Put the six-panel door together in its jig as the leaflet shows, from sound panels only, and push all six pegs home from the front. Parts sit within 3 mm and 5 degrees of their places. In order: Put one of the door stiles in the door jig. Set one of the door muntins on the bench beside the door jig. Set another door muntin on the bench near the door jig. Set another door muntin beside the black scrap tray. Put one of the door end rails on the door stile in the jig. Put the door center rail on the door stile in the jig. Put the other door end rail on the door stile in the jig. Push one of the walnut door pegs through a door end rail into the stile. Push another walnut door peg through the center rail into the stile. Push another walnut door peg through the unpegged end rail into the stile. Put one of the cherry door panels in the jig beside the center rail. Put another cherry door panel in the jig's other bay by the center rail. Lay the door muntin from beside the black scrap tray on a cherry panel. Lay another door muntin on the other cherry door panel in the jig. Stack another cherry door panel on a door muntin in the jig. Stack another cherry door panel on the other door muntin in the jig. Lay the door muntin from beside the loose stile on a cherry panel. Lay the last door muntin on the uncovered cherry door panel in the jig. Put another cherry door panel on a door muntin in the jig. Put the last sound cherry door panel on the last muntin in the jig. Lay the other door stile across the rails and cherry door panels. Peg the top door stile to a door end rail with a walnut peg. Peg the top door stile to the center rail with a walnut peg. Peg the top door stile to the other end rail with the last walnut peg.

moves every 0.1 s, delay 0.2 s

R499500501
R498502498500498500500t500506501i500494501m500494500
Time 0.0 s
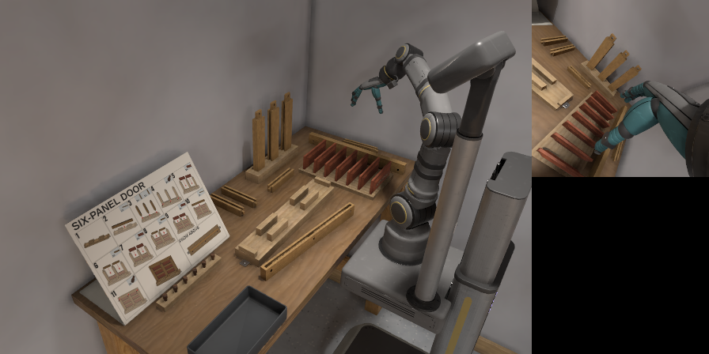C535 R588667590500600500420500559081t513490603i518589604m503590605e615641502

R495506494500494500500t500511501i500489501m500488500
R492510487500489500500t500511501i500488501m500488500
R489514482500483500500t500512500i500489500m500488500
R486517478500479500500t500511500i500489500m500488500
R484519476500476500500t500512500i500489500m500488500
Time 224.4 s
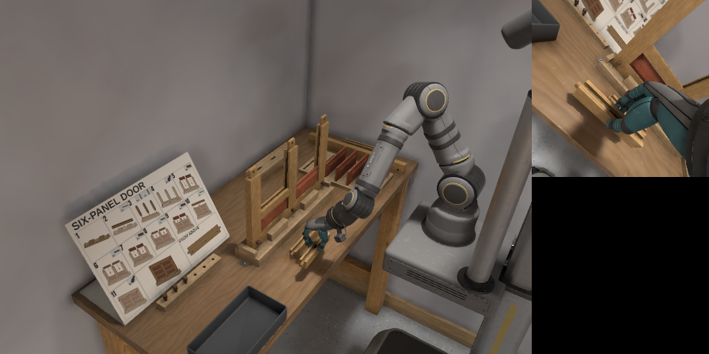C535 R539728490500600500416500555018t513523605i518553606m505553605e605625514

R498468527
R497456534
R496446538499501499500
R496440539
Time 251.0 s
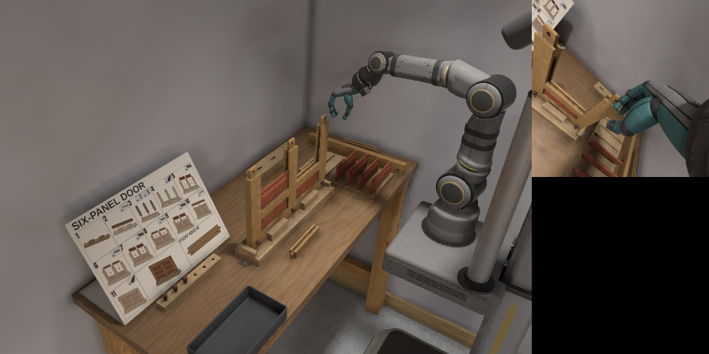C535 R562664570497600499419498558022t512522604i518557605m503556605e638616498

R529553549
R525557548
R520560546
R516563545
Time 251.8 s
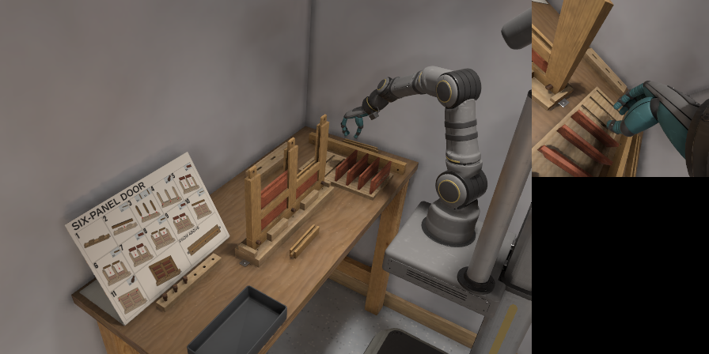C535 R579700600499600499419500559022t512522604i518557605m503556605e626620518

R500550519
R499538511
R499524505501500499500
hold
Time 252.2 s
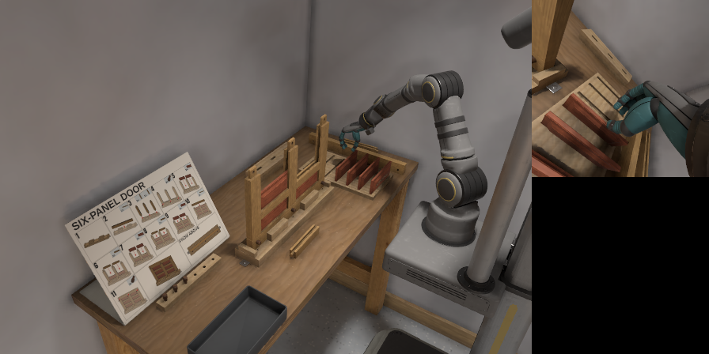C535 R580718609500600499419500559022t512522604i518557605m503556605e622627532

hold
R499501500500500500500
hold
hold
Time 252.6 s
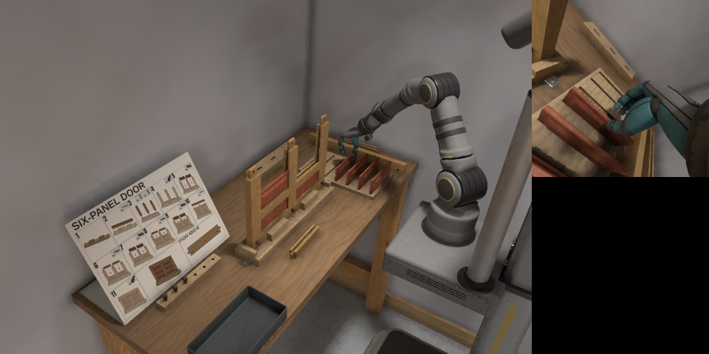C535 R580722609500600500419500559022t512522604i518557605m503556605e621629536

hold
hold
R499500500
hold
R499500499
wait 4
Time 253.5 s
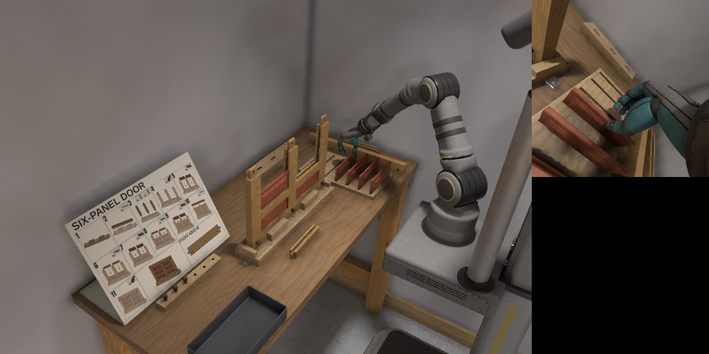C535 R580722609500600500419500559022t512522604i518557605m503556605e621629536

R500507500
R500515500
R500520500
R501520501
R500514501
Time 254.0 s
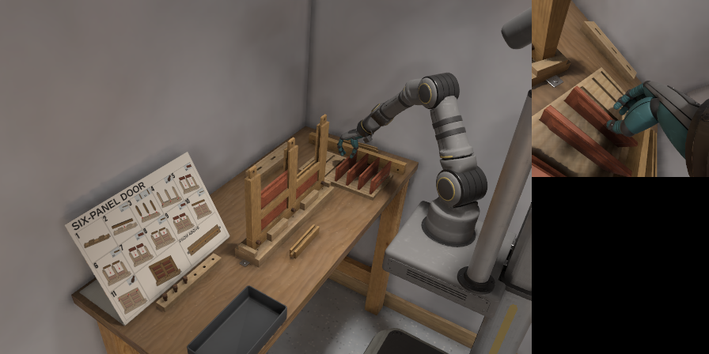C535 R580725609500600500419500559022t512522604i518557605m503556605e621630537

hold
R500503500
hold
hold
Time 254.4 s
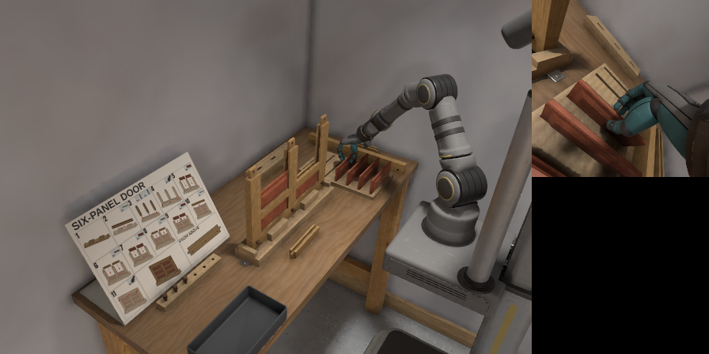C535 R580729609500600500419500559022t512522604i518557605m503556605e622632539

hold
Rt501506500i500494500m501494501
Rt501509500i500493500m500493501
Ri500493500m500492500
Ri500494500m500494500
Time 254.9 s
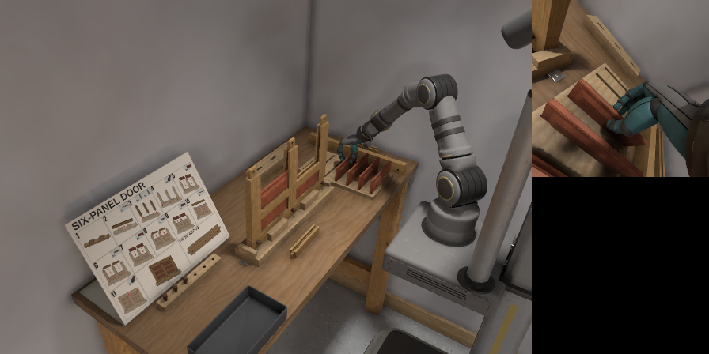C535 R580729609500600500419500559017t513524604i518554606m503554605e622632540

Rt500502500
Rm501497500
Rt500503500i500498500m501496499
Rt499504499i500497499m500496498
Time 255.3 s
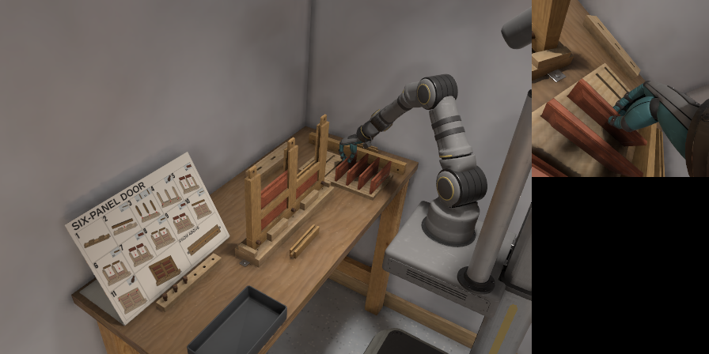C535 R580729609500600500419500559006t513529605i518548606m503548606e622632540

Rt499506499i499496498m500496497
Rt499507498
Rt499508498m500497497
hold
hold
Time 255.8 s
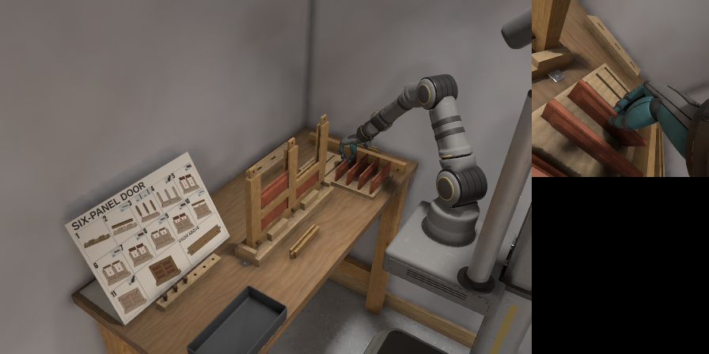C535 R580729609500600500419500559004t513529605i517546605m504546605e622632539

R500492501
R500484501
R500474501
R500469500
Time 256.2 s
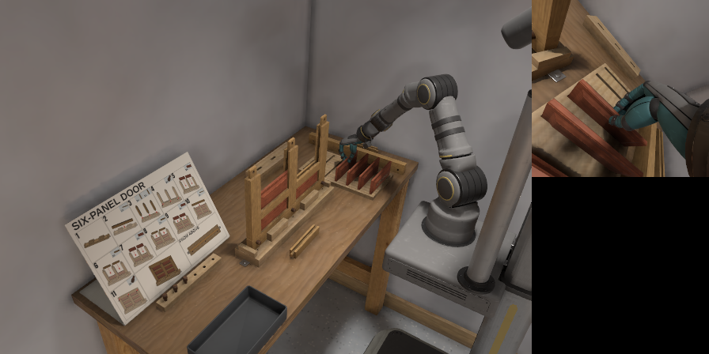C535 R580729609500600500419500559004t512530605i517547605m503547604e622632539

R500470500
R500475500
R500483500
hold
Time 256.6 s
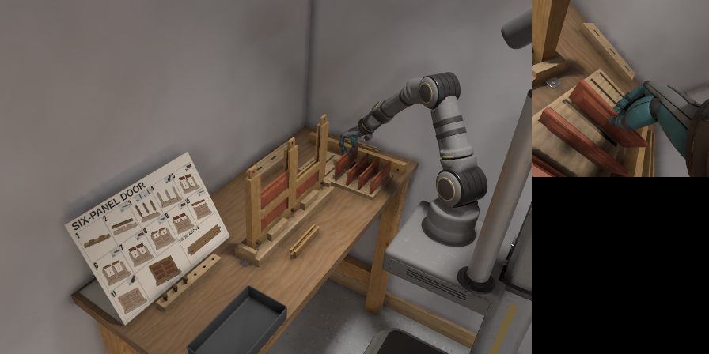C535 R580721609500600500419500559004t512530605i517547605m503547604e622629535

hold
hold
hold
R497492494
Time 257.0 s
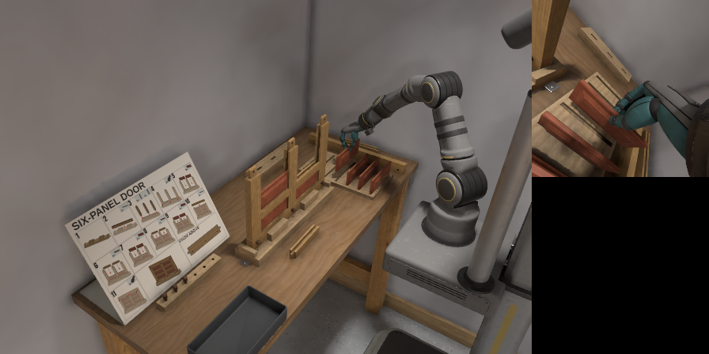C535 R580717609500600500419500559004t512530605i517547605m503547604e622627533

R494482487
R491467478
R489455472
R489445469499500500500
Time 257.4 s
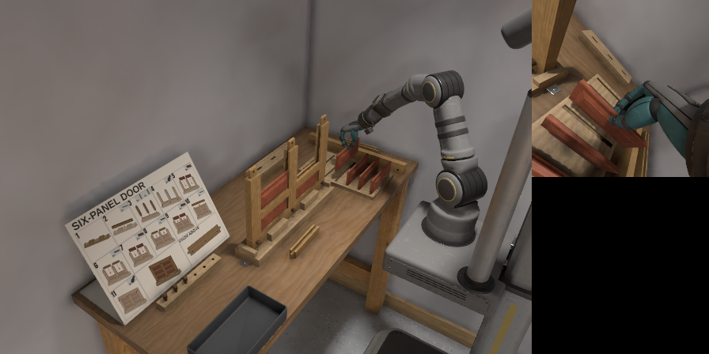C535 R579715608500600500419500559004t512530605i517547605m503547604e622626532

R489438467
R489434468499499500500
R488432469
R487431470498499500500
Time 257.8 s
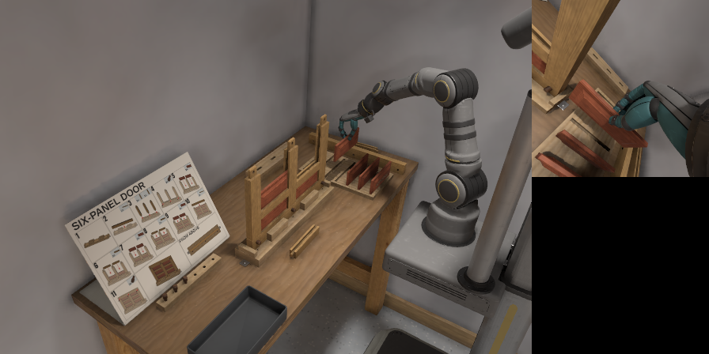C535 R576700599500600500419500559004t512530605i517547605m503547604e625620520

R485431471
R482432470
R479434469499499499500
R474437468
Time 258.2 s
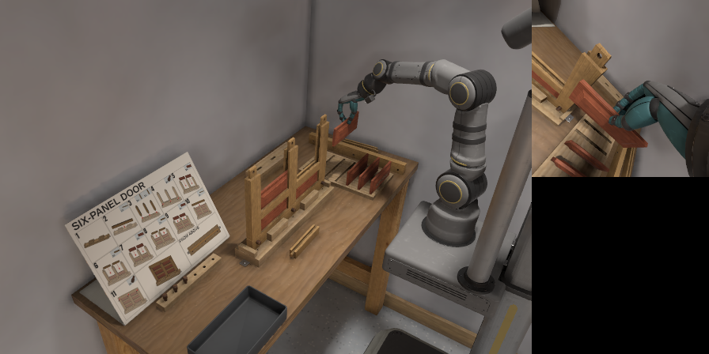C535 R571676588500600499418500558004t512530605i517547605m503547604e630617509

R468441466499499500500
R461449464
R454457461499499500500
R448469459
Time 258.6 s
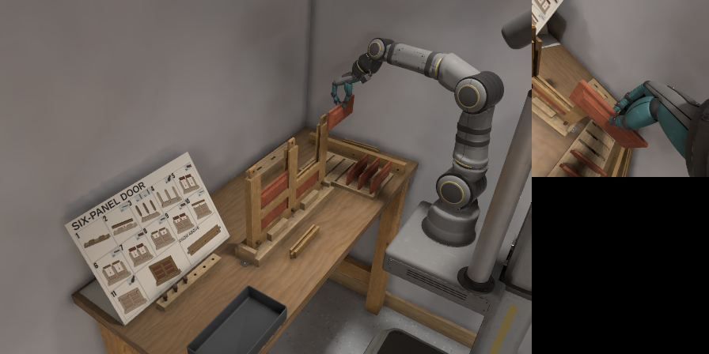C535 R563657578500600498418501557004t512530605i517547605m503547604e633616504

R445480459
R449492463499500500500
R456501469
R469508479
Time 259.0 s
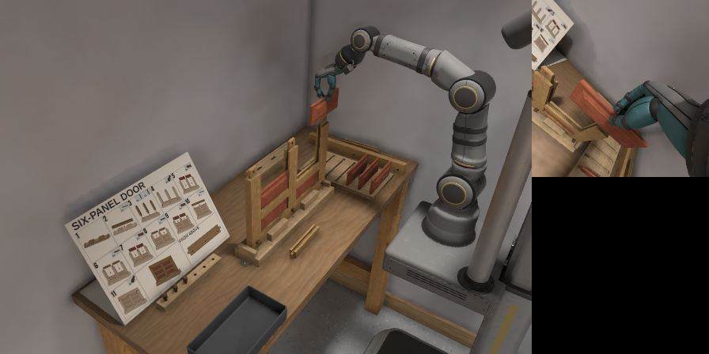C535 R547647565501600497418502557004t512530605i517547605m503547604e629617505

R481510487499499501500
R491508494
R496505498
hold
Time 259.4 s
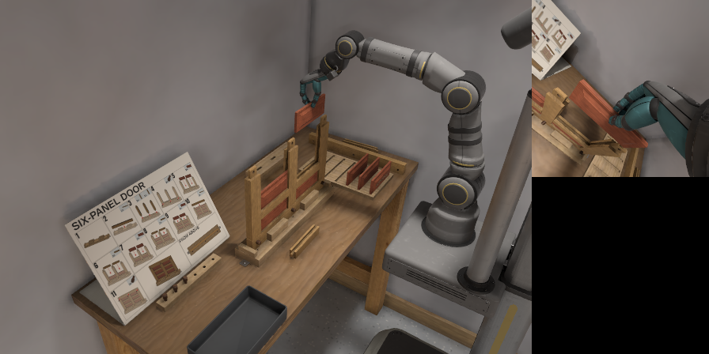C535 R537649559501600497418502557004t512530605i517547605m503547604e625617507

hold
hold
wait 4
R501499502
hold
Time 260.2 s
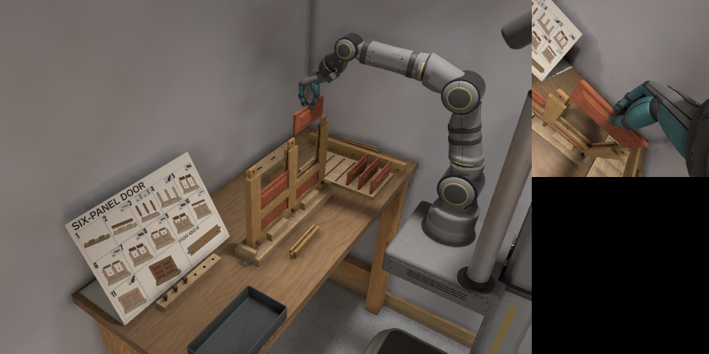C535 R536650558500600496417502556004t512530605i517547605m503547604e625617507

hold
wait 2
R500506501
R500512501500500499500
R500519501
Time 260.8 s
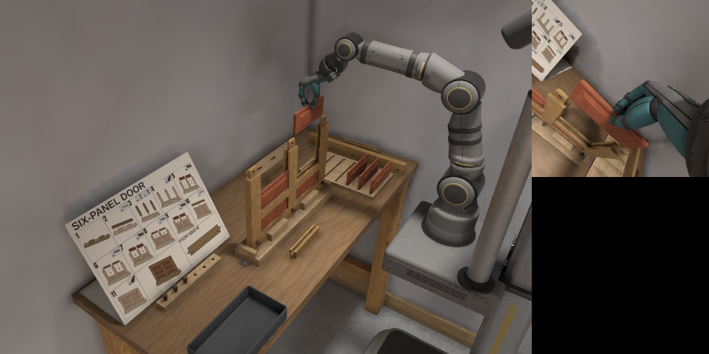C535 R536650558500600496417502556004t512530605i517547605m503547604e625617507

R500521501
R500521501
R500519501
R500516501
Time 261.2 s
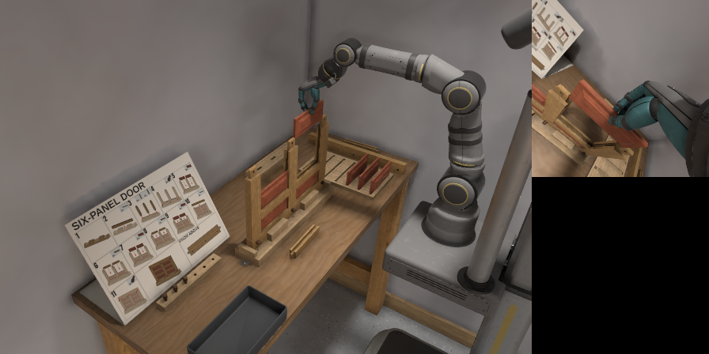C535 R536654559501600496417503556004t512530605i517547605m503547604e625617507

R501514501
hold
hold
hold
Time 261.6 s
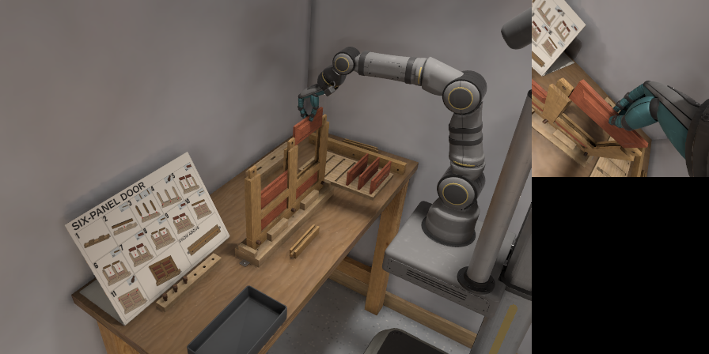C535 R536660559501600496417503556004t512530605i517547605m503547604e625617506

hold
hold
R500509501
R500518501
R500531501
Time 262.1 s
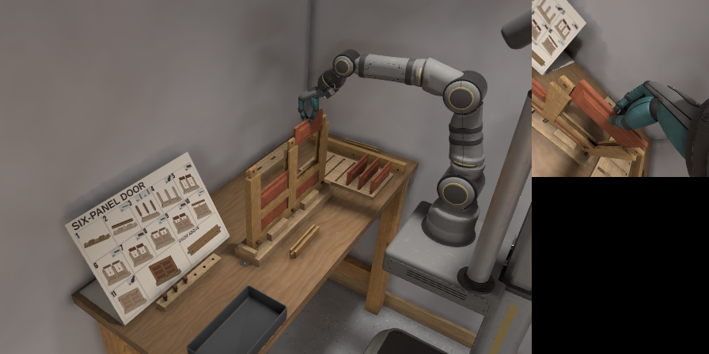C535 R537662559501600496417503556004t512530605i517547605m503547604e626617506

R500540501
R500548500
R500551500
R500550500
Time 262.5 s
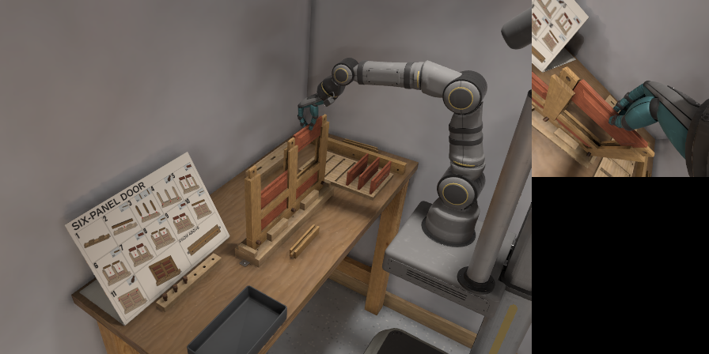C535 R536668559501600496417503556004t512530605i517547605m503547604e625617506

R501545501
R501537501
R501529501
R501522501
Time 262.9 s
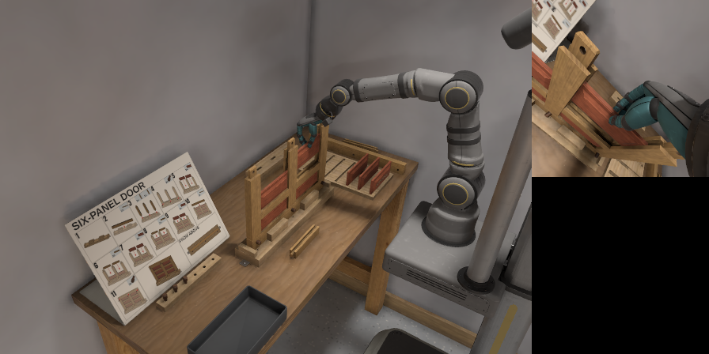C535 R536683559501600496417503556004t512530605i517547605m503547604e623618508

R500517501
R500511501
hold
hold
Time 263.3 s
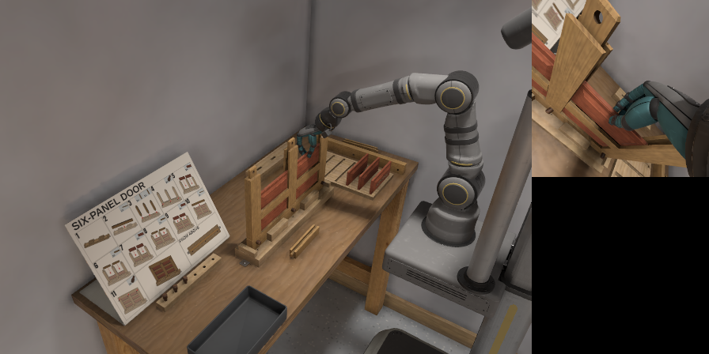C535 R536693559501600496417503556004t512530605i517547605m503547604e622618509

hold
Rt499501499i501500500m500500501
R500498500t499500500i501500500
R500491501t500499500i500501500m500501500
R500482502500501500500t500499500i499501500m500501499
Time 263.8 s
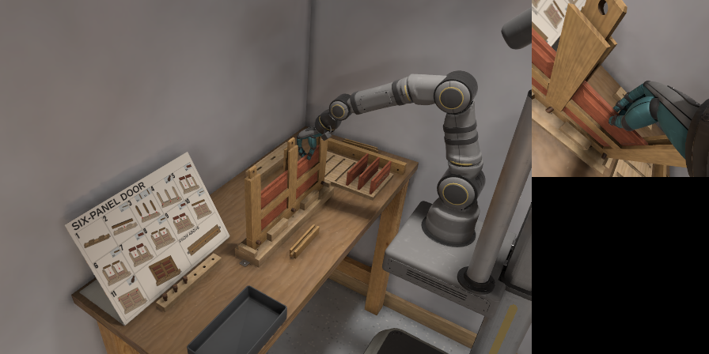C535 R536694559501600496417503556005t512530605i517547605m503547604e621618509

R497477507500503500500t500499500i499502500m500502499
R494476514500505500500t500498500i500503500m500503500
R488479528500509500500t501493500i500507500m500508501
R485482543500513500500t501490499i500510500m500511501
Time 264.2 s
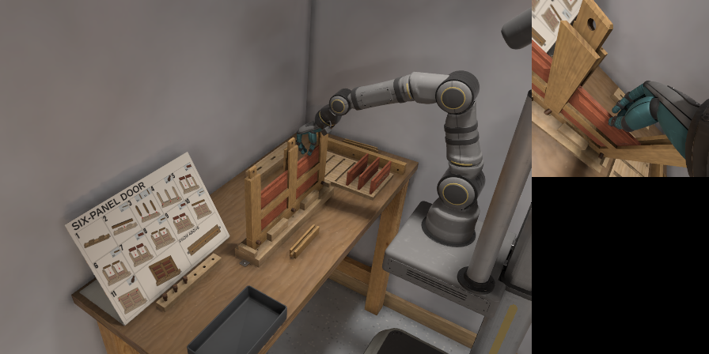C535 R536690560501600496418503557008t512528605i517549605m503548604e622618509

R486488557500516500500t501492499i500508500m500508501
R492493567500519500500m500505500
R502500572501521500500i501502500
R512506573501523500500m500501500
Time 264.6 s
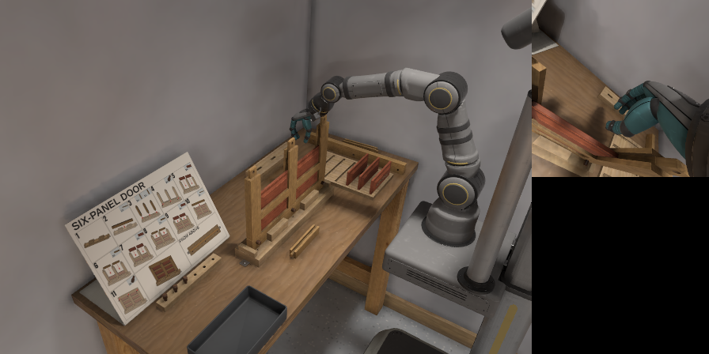C535 R532684573501600496427503568026t513520604i517558605m503558605e617620513

R523512570501524500500
R532516566502524500500
R539520561502524500500
R544523557502525499500
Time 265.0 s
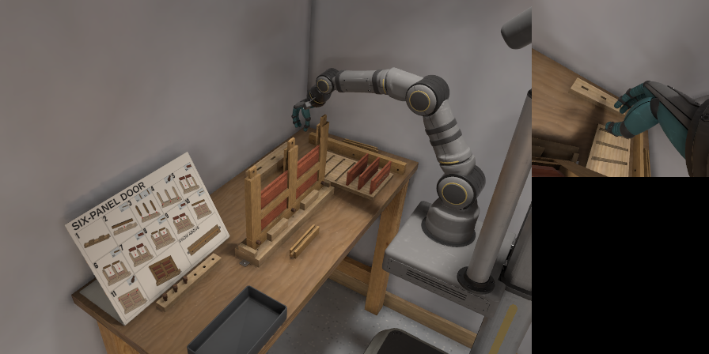C535 R536686595500600496445504584028t513519604i518559605m503560605e609626522

R547526554501526500500
R549529551501526499500
R551531549501526499500
R552532546501526499500
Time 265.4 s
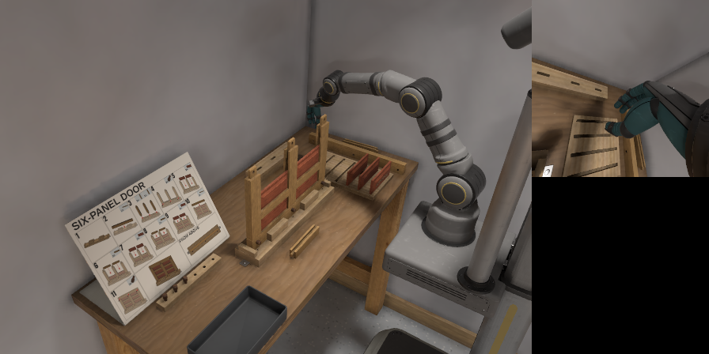C535 R549694612499600497470503595028t513519604i518559605m503560605e606630527

R552533545501525500500
R552534543501525500500
R552535543502525500500
R552537542502525499500
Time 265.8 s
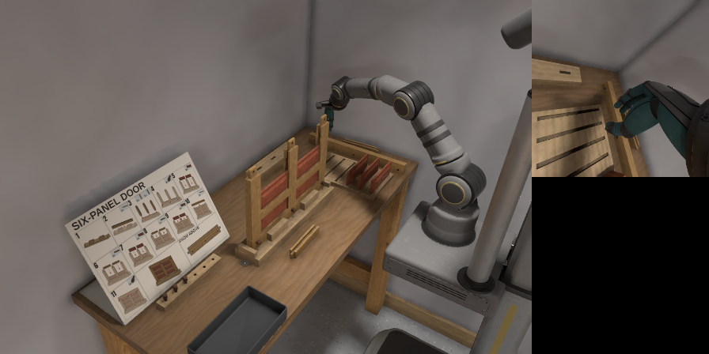C535 R563702625500600497493502600028t513519604i518559605m503560605e604635533

R552538542501524499500
R552539541501523499500
R550539540501521500500
R548539538501520500500
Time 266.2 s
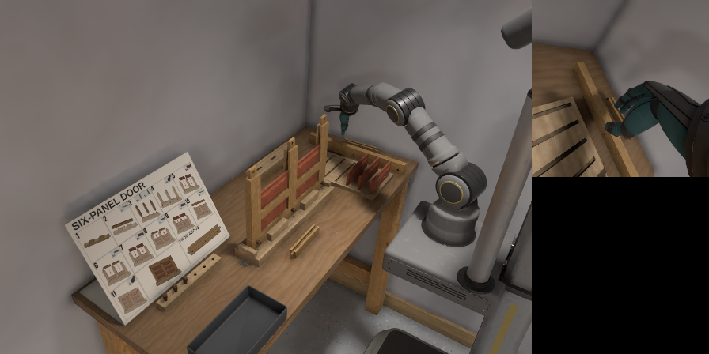C535 R582715640500600499523501597028t513519604i518559605m503560605e602644541

R542536534501517500500
R535532529501514500500
R525526520501510499500
R516520512
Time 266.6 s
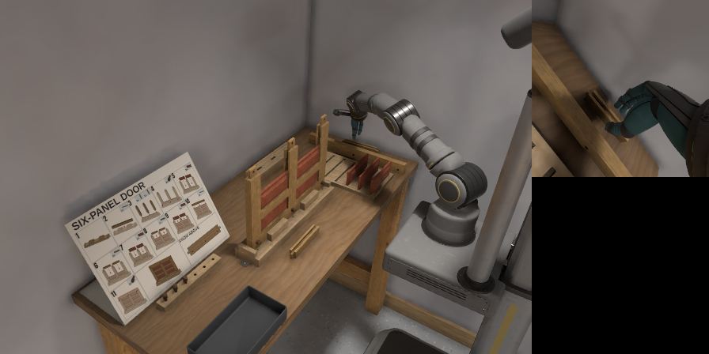C535 R596727651499600499543501590028t513519604i518559605m503560605e604657552

R508513506501503500500
hold
hold
hold
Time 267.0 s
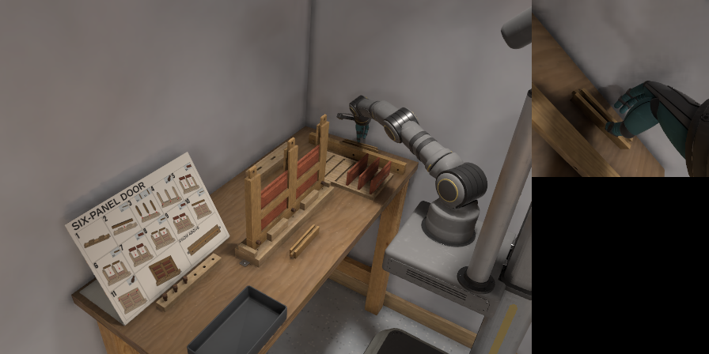C535 R602733655500600500549500587028t513519604i518559605m503560605e607666557

hold
hold
hold
R499499500
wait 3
R501507499
R501514499
R501520499
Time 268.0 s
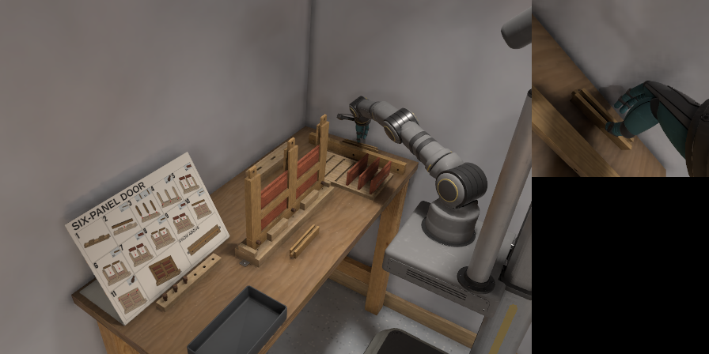C535 R601733655500600500549500587028t513519604i518559605m503560605e607667557

R501520499
R501514499
hold
R500503500
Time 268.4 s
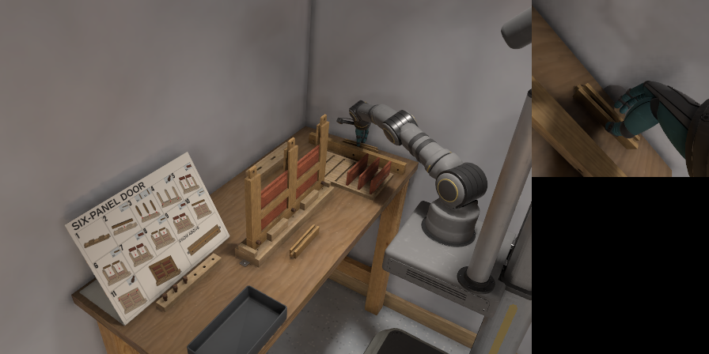C535 R602738655500600500549500587028t513519604i518559605m503560605e607669557

hold
hold
hold
Rt500506500i500494500m500494500
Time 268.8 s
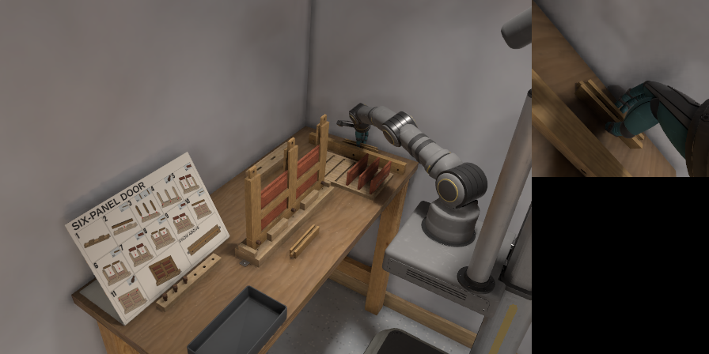C535 R602740655500600500549500587028t513519604i518559605m503560605e607670557

hold
Rt500506500
hold
Rt501506500i499496500m500498500
Rt501508500i499494500m500497500
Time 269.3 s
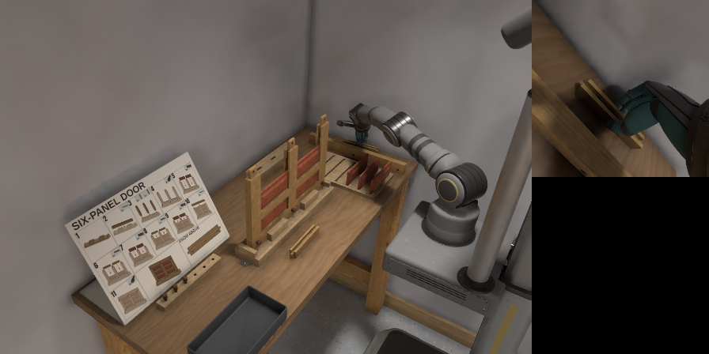C535 R602740655500600500549500587020t513523605i518555606m503555605e607670557

Rt501510500i499493499m501495500
Rt501511498i500492498m501495499
Rt501513497i500494498m501494498
Rt501510497i500496498m500494497
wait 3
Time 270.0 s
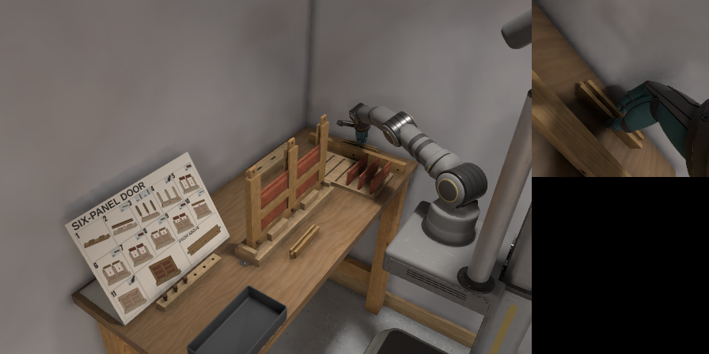C535 R602740655500600500549500587017t513524606i518554606m504554606e607670557

hold
R500492500
R500484500
R500474500
R500469500
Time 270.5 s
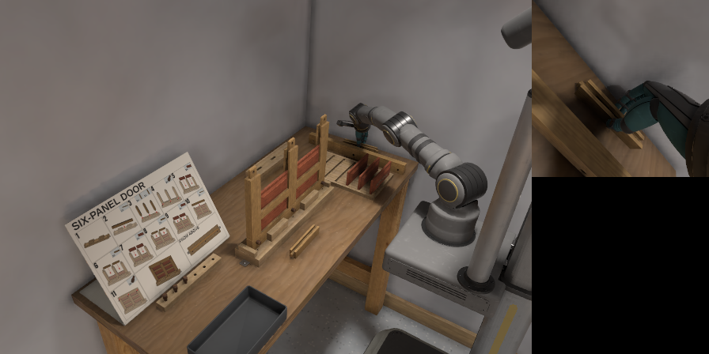C535 R602740655500600500549500587018t513524605i518554605m504553606e607670557

R500470500
R500475500
R500484500
hold
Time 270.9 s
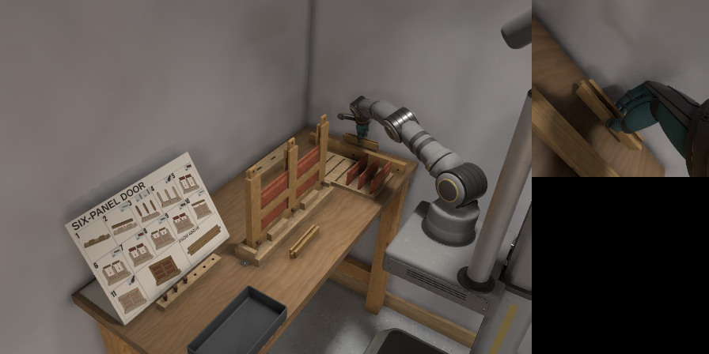C535 R602732655500600500549500587018t514524605i518554605m504553605e607665556

hold
hold
hold
R492494495
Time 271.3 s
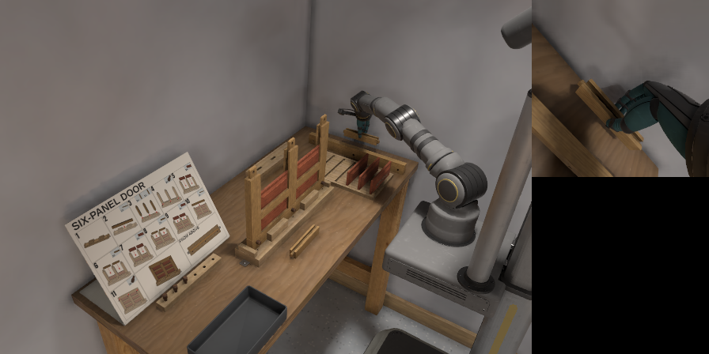C535 R602728655500600500549500587018t514524605i518554605m504553605e608664556

R484488489
R472480480500497500500
R463473473500493500500
R456467467499489500500
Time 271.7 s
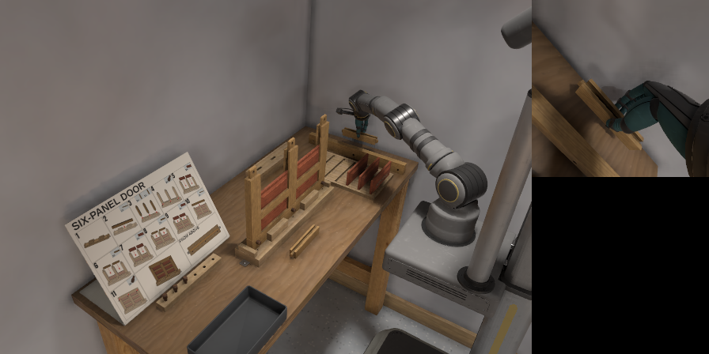C535 R600727654500600500549500587018t514524605i518554605m504553605e606662555

R453463463499485499500
R452462459499482499500
R452461458499480500500
R453460456499479500500
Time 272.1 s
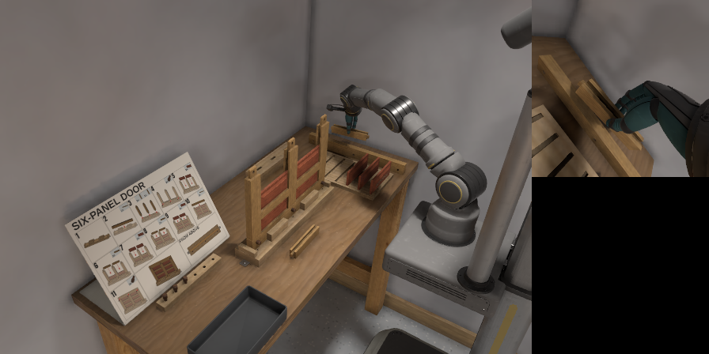C535 R586716644500600500539500592018t514524605i518554606m504553605e601652547

R454460455499478500500
R455460454499478500500
R456460454499477500500
R457461453498477500500
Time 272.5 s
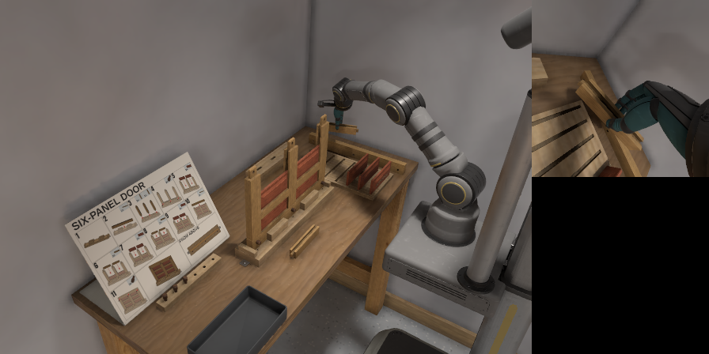C535 R573705632500600500520500598018t514524605i518554605m504553605e600640536

R458461452498476499500
R459461450499476499500
R460461449499475500500
R460462448499475500500
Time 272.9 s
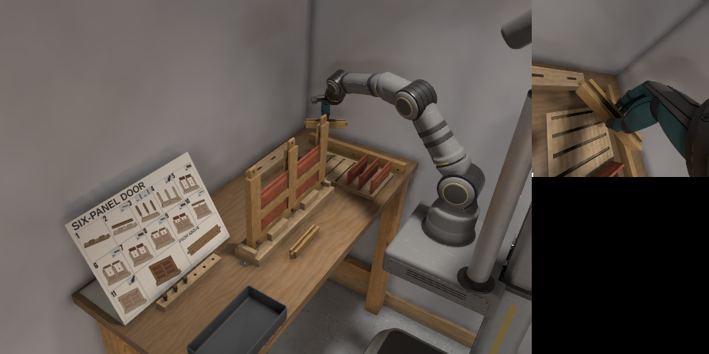C535 R557692616501600499492501600018t514524605i518554606m504553605e603632527

R462463448498475500500
R462463447498476500500
R463464446499476500500
R464465444499476500500
